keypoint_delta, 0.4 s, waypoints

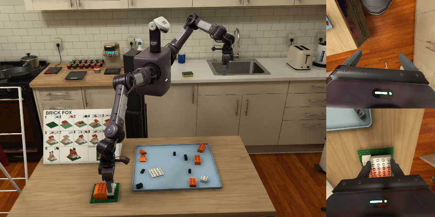R -264 933 1070, 0 100 -1, 4 -1 -100, 56. L 402 639 1840, 0 100 0, 30 0 95, 110. Base. Camera 993, -1 44 90, 100 2 0

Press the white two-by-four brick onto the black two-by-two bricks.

R500518500500499492499501512 L499500498501499501501500501 B500500500
